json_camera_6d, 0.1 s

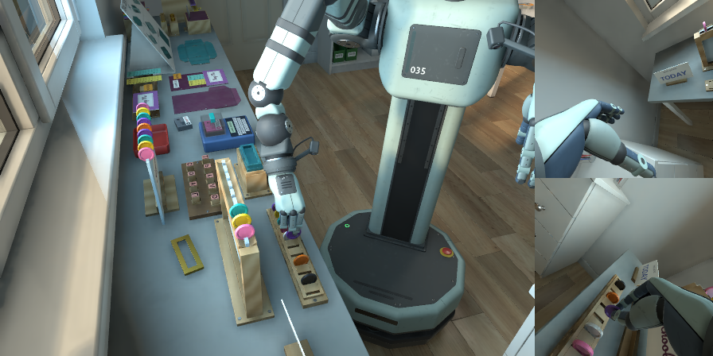R 53 101 813, 4 82 57, 21 55 -80, 0, tips 13 34 105, 13 47 105, 5 37 58, -8 34 51. L 348 -29 546, 3 79 62, 39 -58 72, 81, tips 13 10 103, 18 -89 104, 3 -89 105, -11 -90 102. Base. Camera 1395, -3 -79 -62
{"right": {"position": [0.053, 0.101, 0.813], "rotation": [0.976, -0.152, 0.154, 0.213, 0.554, -0.805], "gripper": 0.000, "thumb": [0.013, 0.034, 0.105], "index": [0.013, 0.047, 0.105], "middle": [0.005, 0.037, 0.058], "ring": [-0.008, 0.034, 0.051]}, "left": {"position": [0.348, -0.029, 0.546], "rotation": [-0.919, -0.222, 0.326, 0.393, -0.576, 0.716], "gripper": 0.081, "thumb": [0.013, 0.010, 0.103], "index": [0.018, -0.089, 0.104], "middle": [0.003, -0.089, 0.105], "ring": [-0.011, -0.090, 0.102]}, "base": [0.000, 0.000, 0.000]}

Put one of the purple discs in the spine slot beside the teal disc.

{"right": {"position": [0.047, 0.062, 0.776], "rotation": [0.976, -0.152, 0.154, 0.213, 0.554, -0.804], "gripper": 0.001, "thumb": [0.013, 0.040, 0.102], "index": [0.014, 0.040, 0.103], "middle": [0.005, 0.037, 0.055], "ring": [-0.008, 0.034, 0.049]}, "left": {"position": [0.348, -0.029, 0.546], "rotation": [-0.919, -0.223, 0.325, 0.393, -0.575, 0.717], "gripper": 0.081, "thumb": [0.013, 0.010, 0.103], "index": [0.018, -0.089, 0.104], "middle": [0.003, -0.089, 0.105], "ring": [-0.011, -0.090, 0.102]}, "base": [0.000, 0.000, 0.000]}
